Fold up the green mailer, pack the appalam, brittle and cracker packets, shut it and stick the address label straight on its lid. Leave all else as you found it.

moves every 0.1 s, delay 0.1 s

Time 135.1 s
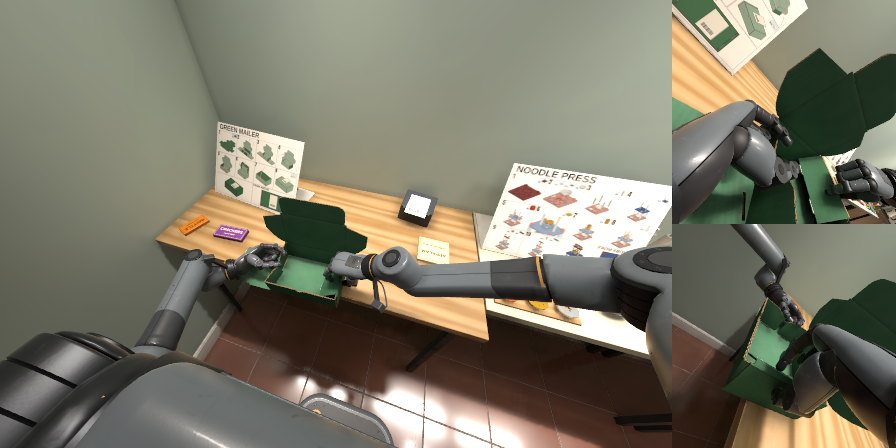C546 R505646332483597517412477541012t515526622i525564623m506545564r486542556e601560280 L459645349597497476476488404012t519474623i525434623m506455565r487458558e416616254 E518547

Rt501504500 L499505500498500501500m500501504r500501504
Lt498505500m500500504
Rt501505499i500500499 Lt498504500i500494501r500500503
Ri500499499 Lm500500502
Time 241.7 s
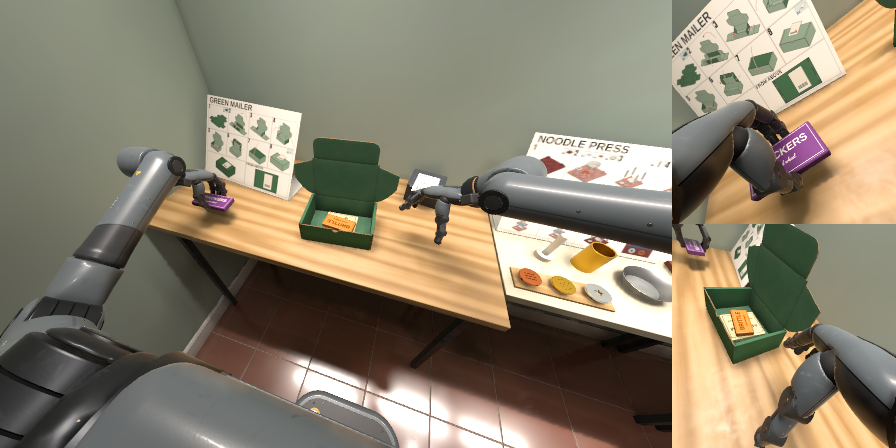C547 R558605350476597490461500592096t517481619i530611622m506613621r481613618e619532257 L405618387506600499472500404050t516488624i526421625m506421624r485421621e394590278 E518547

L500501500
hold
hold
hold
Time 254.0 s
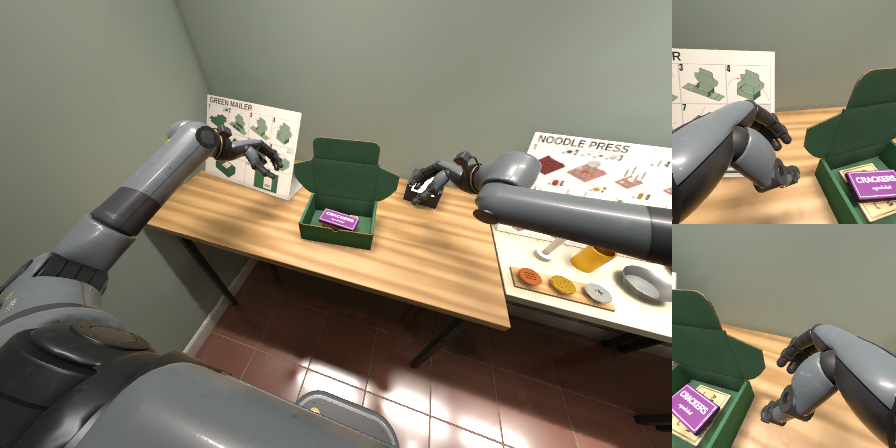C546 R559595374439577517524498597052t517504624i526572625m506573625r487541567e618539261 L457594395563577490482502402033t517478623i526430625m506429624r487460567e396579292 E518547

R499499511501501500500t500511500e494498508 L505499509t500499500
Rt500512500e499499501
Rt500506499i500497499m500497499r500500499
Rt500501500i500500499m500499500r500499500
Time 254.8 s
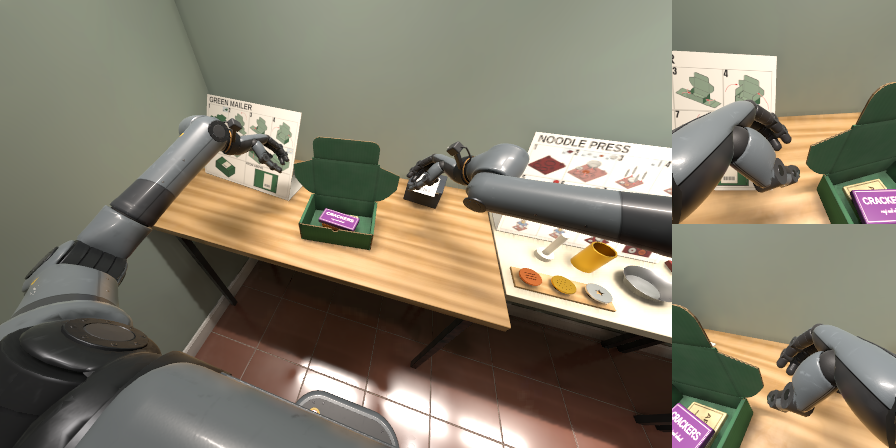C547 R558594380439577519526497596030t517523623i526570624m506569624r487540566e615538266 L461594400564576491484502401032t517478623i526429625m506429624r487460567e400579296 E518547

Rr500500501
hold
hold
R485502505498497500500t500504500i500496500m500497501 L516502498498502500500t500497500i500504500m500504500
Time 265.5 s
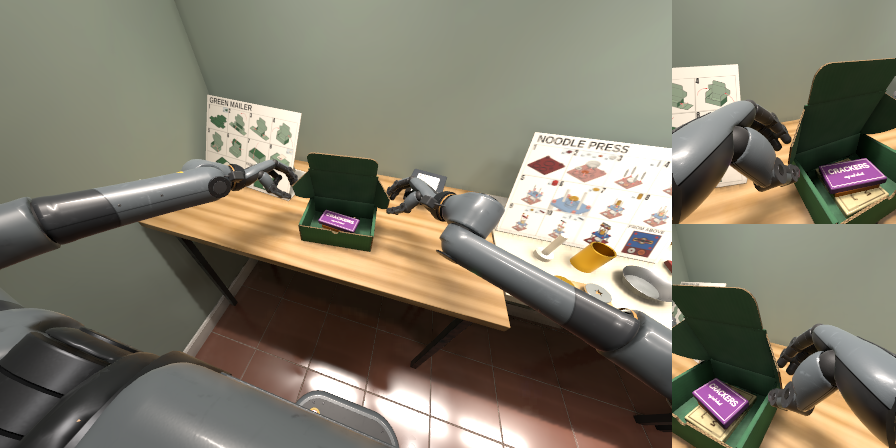C547 R541601364441575529512472595032t517523624i526571625m506571625r487540567e617579252 L469600379566575503472528408032t517478624i526429624m506429625r487460566e384553281 E518547

R516491517499491498500t500495500i500504500m500504500 L493491521500510502500t500504500i500496500m500496500e512529518
R511490523500495499500t500499500i500501500m500501500 L502491523500506501500t500501500i500499500m500499500e514517522
R502491522500498499500t500494500i501505500m500506500 L509492520t500506500i501494500m500494500
R495493519 L512493516
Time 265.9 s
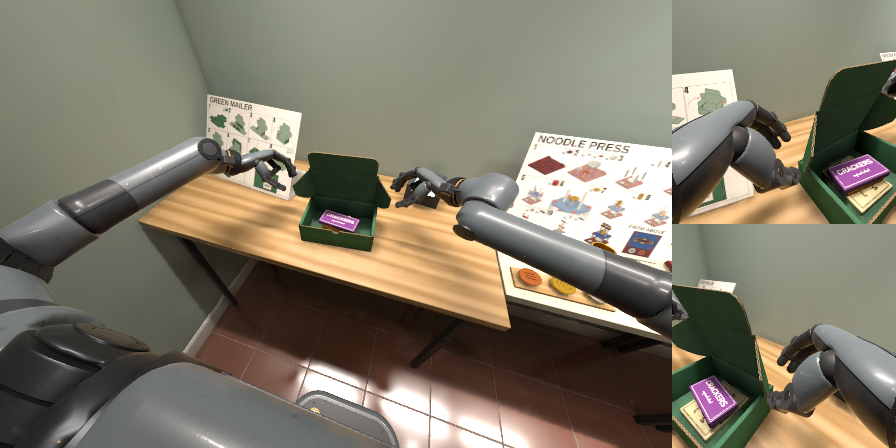C547 R547598370440577521498473596039t517519624i526575625m506575625r487540567e619563258 L467597387563577494459527413039t517481624i526425624m506425625r487460566e389565288 E518547

R495495512 L509495509
hold
R500500500
hold
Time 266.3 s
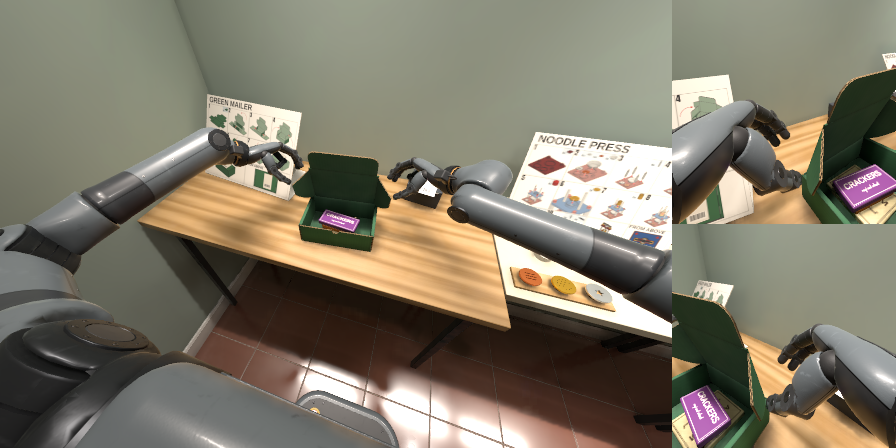C547 R545596376440578520498473596047t517515624i526578625m506579625r487540567e616561263 L471595391563578493458526413048t517485624i526421624m506421625r487460566e392566292 E518547

L500500500
hold
hold
R500499499
hold
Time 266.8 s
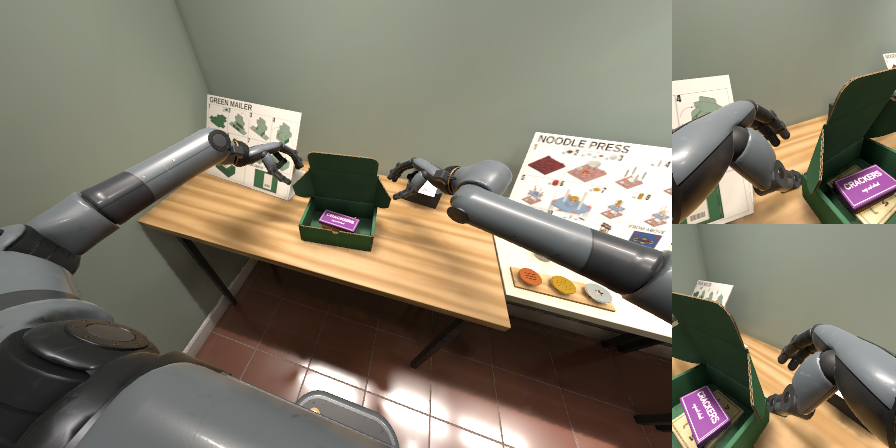C547 R545596376440578521498473596047t517515624i526578625m506579625r487540567e616561263 L471595391563578494458527413048t517485624i526421624m506421625r487460566e392566292 E518547

hold
hold
R489500498501500500500 L511501493502500500500
R478500496503499499500 L522501486503500499500
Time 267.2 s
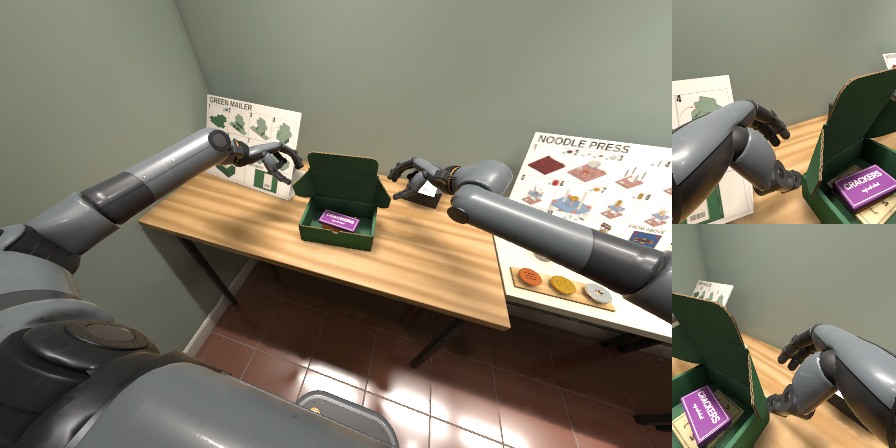C547 R545596376441578521498473596047t517515624i526578625m506579625r487540567e616561263 L471595391563578494459527413048t517485624i526421624m506421625r487460566e392566292 E518547

R475500497 L525501485
R477500500501500500500 L522499489501500500500
R480500500 L518500492
R485502497t501500500 L513501492
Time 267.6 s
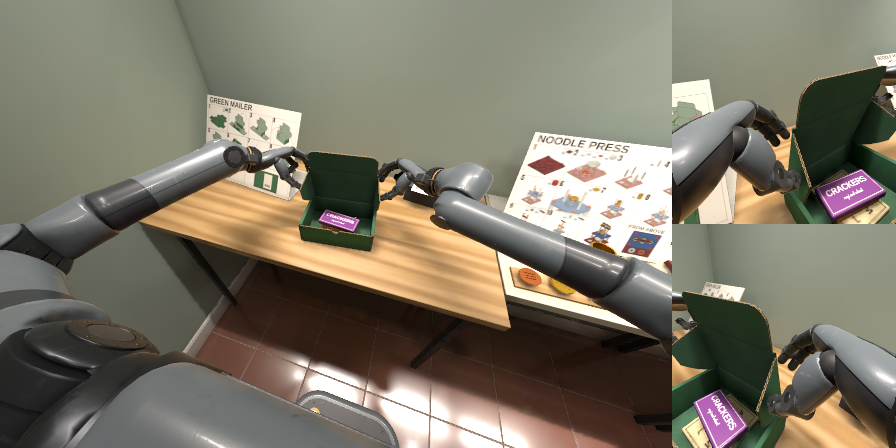C547 R534596375441578522497470595048t516514624i526578625m506579625r487540567e613568266 L482595385563578496458529414049t516486624i527421624m506421625r487460566e391564292 E518547

R490506491503500500500 L506506487503500499500e494494492
R493510486507500499500 L501511483507500498500e491495486
R496512485508501499500t502500500 L498512484508500498500t502499500e492498486
R497511488508501499500 L498512488508500498500t502500500e494502488
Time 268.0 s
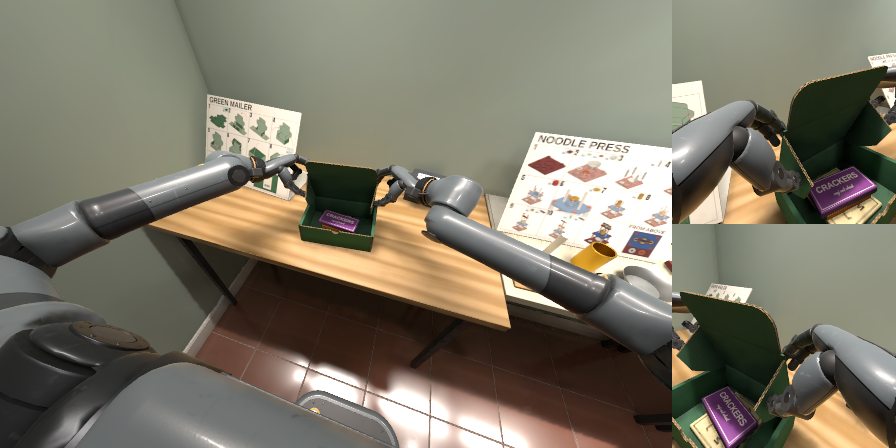C547 R531599371442577527497465593048t516514624i526578625m506579625r487540567e612574263 L483599381564577501459536416048t516485624i527421624m506421625r487460566e389563289 E518547

R498513492508500499500 L499513492507500498500e496504491
R498514494508500499500 L499514493507500498500
R498514494507500499500 L500514494507500498500
R499514494506500499500 L499514494506500499500
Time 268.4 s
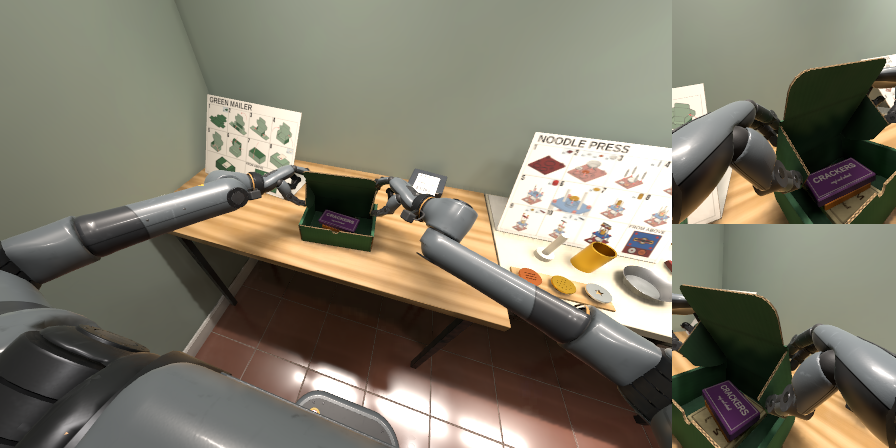C547 R530605367444574537496453588048t517514623i526579625m506579625r487540567e609589255 L482604377566574511461547421049t517485624i527420624m506421625r487460566e386565283 E518547

R499513496504500499500 L499513495504500499500
R499512497 L499512497i500502501
R500508498 L500508499m500501500
hold
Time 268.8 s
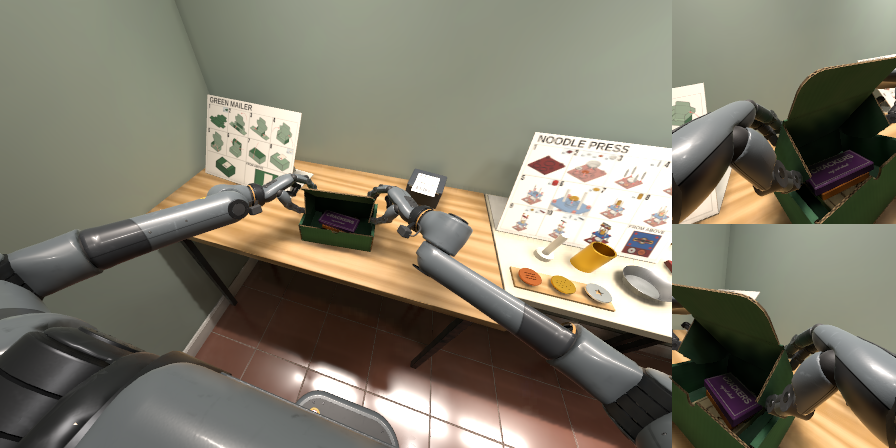C547 R530609366445573539495450586049t517514624i526579625m506580625r487540567e608594252 L482609376567573514461551423049t517486624i527420625m506420625r487460566e386568282 E518547

Rt500501500m500499500 Li500502500
hold
R501500500t500498500i500503499m500502499 L500501500500501501500i500502499m500501499
R510494498499500498500t500491500i501509499m500509499 L499500501502505506500i500502499
R518486494497500495500t500483500i501515500m500516500 L499499503504509511500
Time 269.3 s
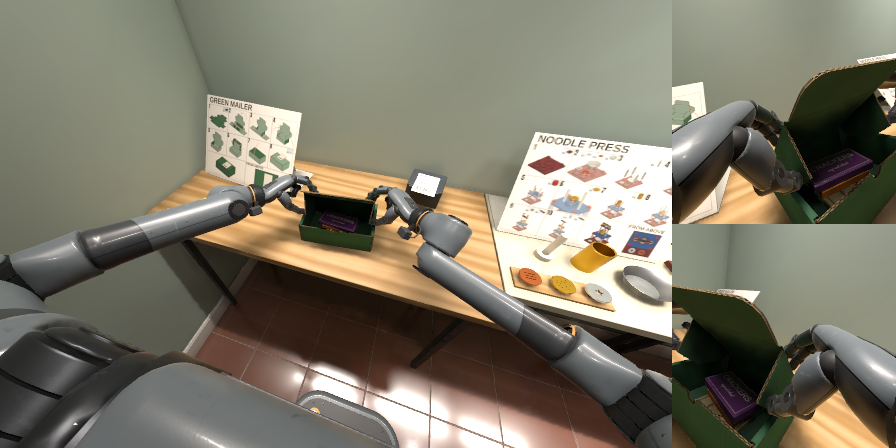C547 R530609366445573539495450587050t517514623i527580625m506580625r487540567e608594252 L482609376567573514460550423049t517486624i527420625m506420625r487460566e386569282 E518547

R516479488494499491500t501478499i502516500m500517500e527453504 L499497503506511513500i500503500m500502500
R510478483491499487500i501512500m500516500e526443508 L498497503506512513500t500499500m500501500
R506477481489500485500t500490498i501508500m500512500 L498497504506512513500
R505477481489500485500 L499497504506511513500i500504500m500499501
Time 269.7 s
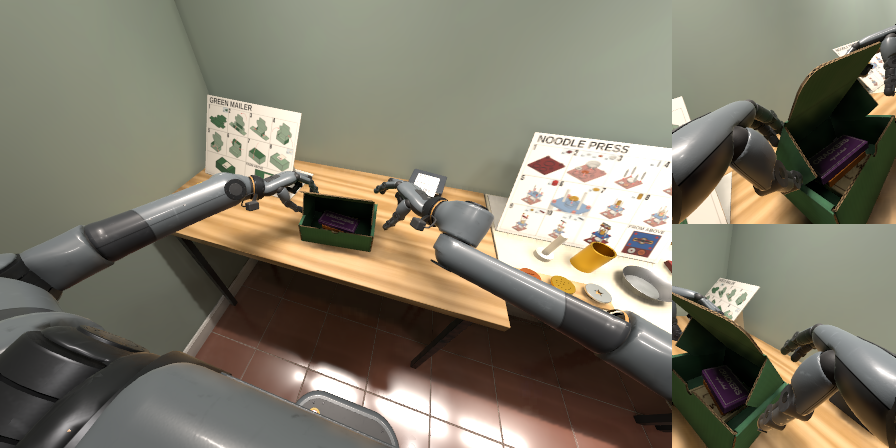C547 R536602361454583533489458590092t517491623i528599624m506600624r487540567e617577253 L481608377555583510441548435049t517486624i527420625m506422624r487460566e388571284 E518547

R502475481489499485500i500504499 L499497504506511513500
R497475480489499485500i500503499 L499497504506511513500
R485472480491499486500 L500497503506512513500
R473470481492499488500 L499497503506512513500t499498500i500502500m500503500
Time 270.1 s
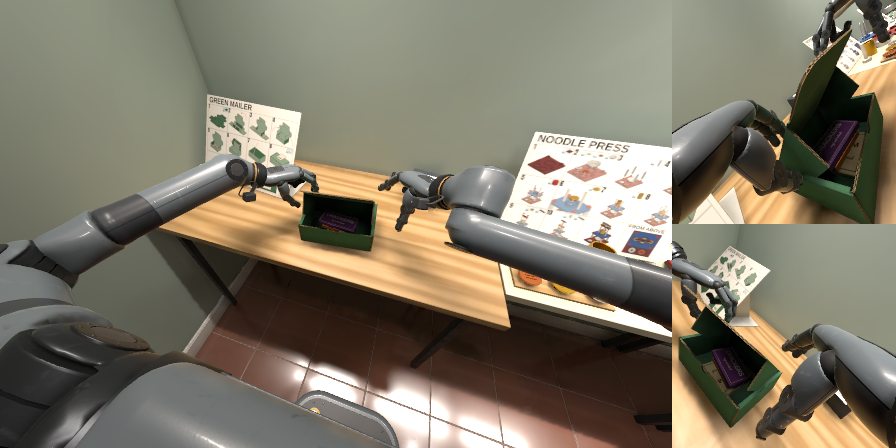C547 R538592352473595519482476595096t517487622i529604624m506607625r487540567e621556257 L480607378540591511422540451049t517486624i527420625m506421625r487460566e391570290 E518547

R466470483493499490500 L501497504506511513500t500496500i500503500m500503499e508492515
R463472486493500491500 L503498505506511513500t500493500i500504500m500503499r500500498
R459482494494500491500 L506498505506511513500t500494499i500505499m500503499
R455494502495499492500 L509498505506512513500r500500498
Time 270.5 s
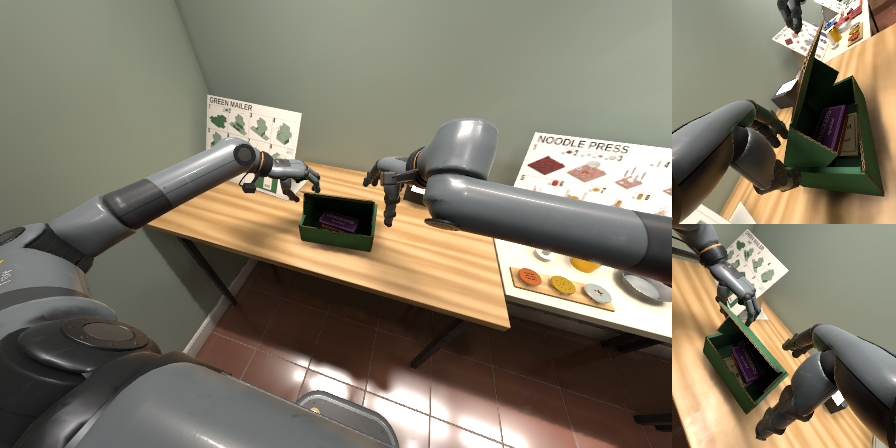C546 R523579344490599507479491597096t517487622i529606623m506607625r487540567e609543273 L481606381522596514408526472041t517481624i526421625m506424624r487460565e396568298 E518547

R457501507495499493500e460489534 L510499504506512513500t500496499i500505500m500503500r500500498
R464503508496500494500e464488526 L511499503506511513500t500495500i500504500m500503500r500499498
R479502504e479495514 L511499502506511514500t500495500i500504500m500504500
L512499501506512514500t500494499i500505500m500505499r500500498
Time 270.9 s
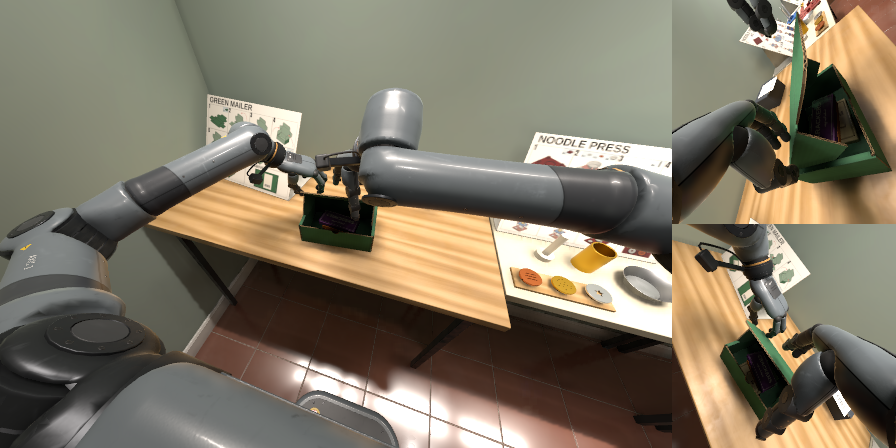C547 R508579346500600500478500597096t517487622i529606623m506607625r487540567e597539283 L484605382508598520401511488032t517476623i526427624m506427624r487459563e400567303 E518547

L513500501506512513500t501493499i500505500m500505499r500500499
L512501501506511512500t501493498i500504499m500505499r500500499
L507501501504506507500t501493499i500503500m500505500
L502500500t500493498i500502500m500505499r500500499
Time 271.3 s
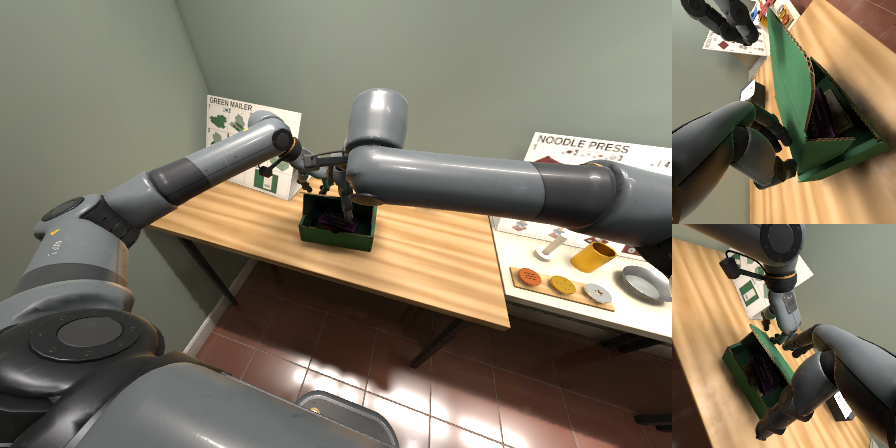C547 R506579346500600500478500597096t517487622i529606623m506607625r487540567e595540284 L488605383493595529401490507016t518467621i525435623m506434623r487459561e407566310 E518547

L500499499500500500500t500494499i500503500m500504499
Lt499510503i500497502m500496502r500501505
Li500495502
L500501500r500500505
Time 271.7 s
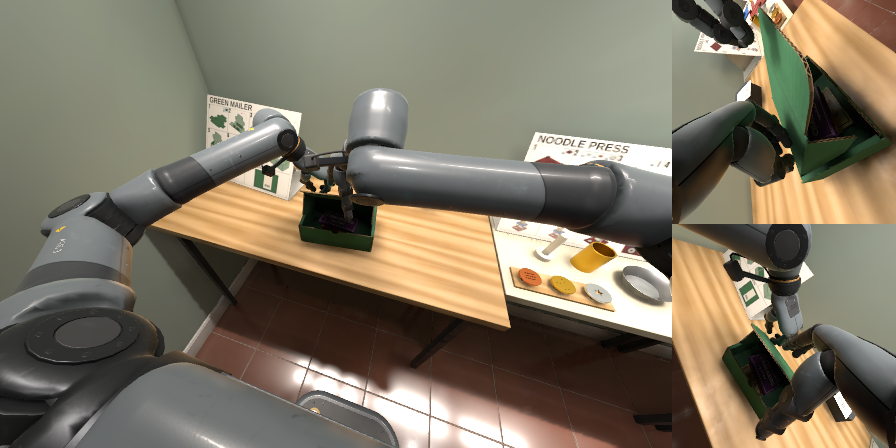C547 R506579346500600500478500597096t517487622i529606623m506607625r487540567e595540284 L489604383492595530401490507015t517467622i525436624m506435624r487460564e407566310 E518547

Li500495501
Li500495501
hold
Li500495501
hold
Li500495501
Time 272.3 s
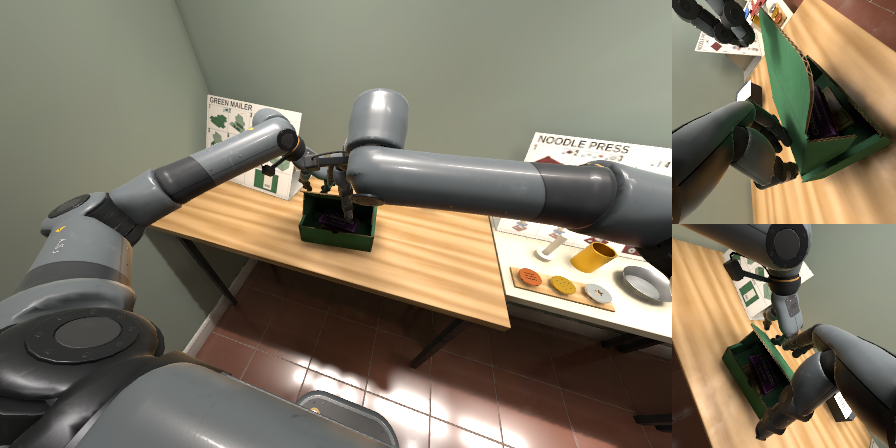C547 R506579346500600500478500597096t517487622i529606623m506607625r487540567e595540284 L489604383492595530401490507025t517474624i525432625m506433625r487460567e407566310 E518547

hold
hold
hold
Li500495501
hold
hold
hold
hold
hold
Li500497500
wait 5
Li500498501
Li500499501
hold
Li500499500
hold
hold
hold
hold
Li500499500
hold
R499508496
R498523488
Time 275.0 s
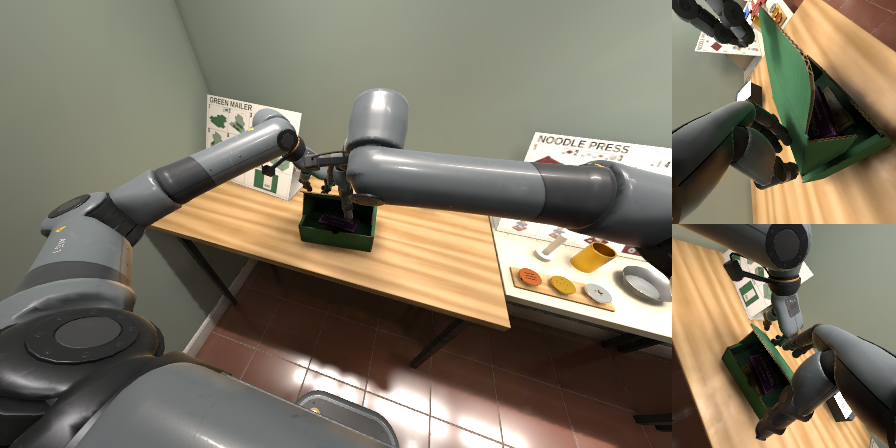C547 R506579346500600501478499597096t517487622i529606623m506607625r487540567e595540284 L489604383492595530401490507025t517474624i525432625m506433625r487460567e407566310 E518547

R498535481500499500500 L508502502
R497537478 L524503507i500500501
R496537478 L533508510i500501500
R497535481e501514500 L532517509
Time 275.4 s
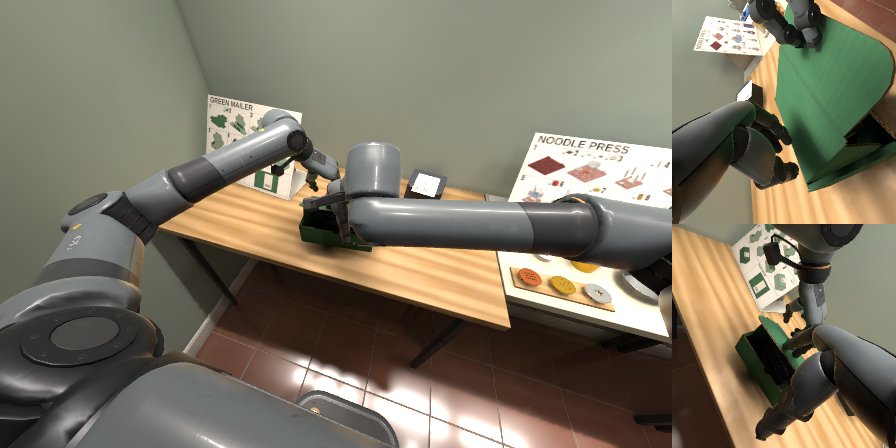C546 R505593338500600501477499597096t517487622i529607623m506607625r487540567e597546283 L495606385492595529401490507025t517474624i525432625m506433625r487460567e411567313 E518547

R497536483499500500500 L522521505
R496538485 L510519502
R497537488 L502514500
R498533493
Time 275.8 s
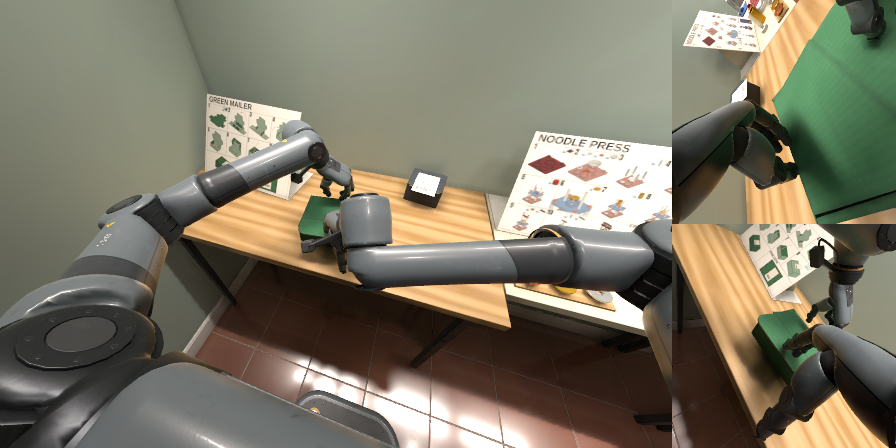C547 R503611331500600500477500597096t517487622i529606623m506608624r487540567e597556283 L503613387492595530401490507024t517474624i525434624m506433625r487459567e419572316 E518547

R500529498m500498500
R500526501e498511499
R500525498m500498501e498510499
R498526492e499513498
